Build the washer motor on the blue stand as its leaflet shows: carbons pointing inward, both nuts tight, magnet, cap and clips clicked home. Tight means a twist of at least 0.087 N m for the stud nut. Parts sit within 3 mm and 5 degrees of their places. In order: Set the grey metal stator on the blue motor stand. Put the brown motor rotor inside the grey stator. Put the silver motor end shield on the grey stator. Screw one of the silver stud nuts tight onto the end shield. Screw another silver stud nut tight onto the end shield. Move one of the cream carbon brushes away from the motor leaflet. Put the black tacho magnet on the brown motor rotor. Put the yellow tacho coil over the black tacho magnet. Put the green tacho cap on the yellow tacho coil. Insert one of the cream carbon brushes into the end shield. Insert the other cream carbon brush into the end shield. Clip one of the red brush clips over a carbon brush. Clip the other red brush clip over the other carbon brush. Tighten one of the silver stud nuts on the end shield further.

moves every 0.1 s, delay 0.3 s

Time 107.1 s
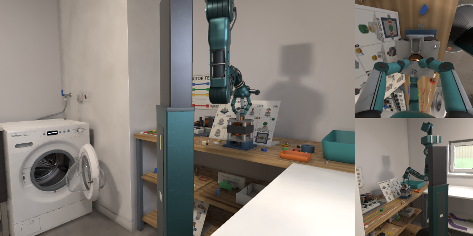C506 R591525567508599514406512469030t500481651i518510650m474515652e547498499

R500501500t498516493i479497492m534477477
Rt499507497i491499497m517488492
Rt500499500i500500501m500500501
Rt500499500i501500500m499500500
Rt500498500i502501500m499500500
Ri502501499m500500499
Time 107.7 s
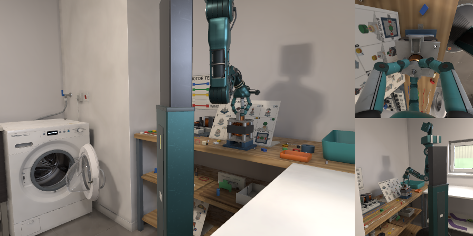C506 R591525567508599514406512469031t500480651i518510650m473515653e547498499

R499501501t500496500i504502500m498501499
Rt500486500i511506501m493504499
Rt500480501i516509502m491505500
Rt500484501i515508502m494503500
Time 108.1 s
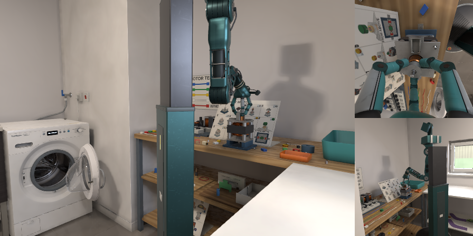C506 R591525567508599514406512469036t500478651i520511650m471517653e547498499

Rt500494501i507504501m499501500
Rt500501500i501500500m502499500
Ri498499500
Rm502499500
